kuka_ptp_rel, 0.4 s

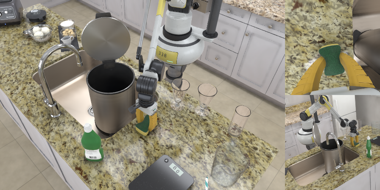R joints -15 59 140 0 90 23, 652 165 11, 0 1 -100, -14 -99 -1, 41. Torso joints 259. Camera 1281 543 946, -60 -38 -71, -54 84 0

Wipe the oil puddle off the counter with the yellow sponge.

PTP_REL {A1 -2.00, A2 -0.55, A3 0.94, A4 -0.03, A5 0.03, A6 2.00}
GRIP(38.0)
